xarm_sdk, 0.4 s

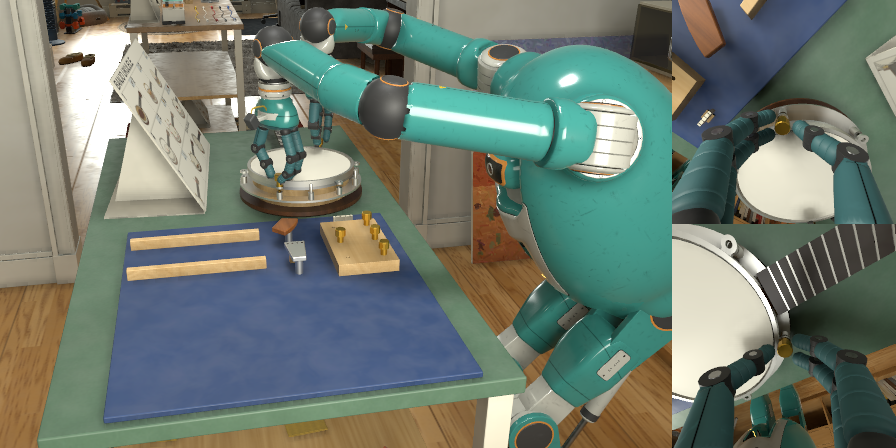R 481 -253 89, -1 0 -100, -31 -95 0, 18, tips 0 -19 145, 12 17 146, -12 17 147. L 575 -43 88, 0 0 -100, 75 -66 0, 18, tips 0 18 145, 12 -17 147, -12 -17 147. Base. Camera 601 1279 568, -9 -91 -41, -99 10 0
right.set_servo_cartesian([480.7, -253.5, 88.8, 179.9, 0.3, -18.3])
right.set_gripper_position(124)
right.move_thumb(0.0, -18.6, 145.3)
right.move_index(11.5, 16.9, 146.3)
right.move_middle(-11.5, 16.8, 146.6)
left.set_servo_cartesian([575.4, -42.7, 87.7, -179.8, 0.1, 48.8])
left.set_gripper_position(124)
left.move_thumb(0.0, 18.2, 145.4)
left.move_index(11.5, -17.1, 146.9)
left.move_middle(-11.5, -17.4, 146.8)
base.move(0.0, 0.0, 0.0)

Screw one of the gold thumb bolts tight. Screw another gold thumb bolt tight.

right.set_servo_cartesian([479.9, -254.2, 89.2, 180.2, 0.2, 33.4])
right.set_gripper_position(122)
right.move_thumb(0.0, -18.7, 145.3)
right.move_index(11.5, 17.1, 146.2)
right.move_middle(-11.5, 16.6, 146.6)
left.set_servo_cartesian([574.9, -41.9, 87.8, -179.7, -0.2, 100.5])
left.move_thumb(0.0, 17.7, 145.0)
left.move_index(11.5, -17.2, 147.0)
left.move_middle(-11.5, -17.0, 146.4)
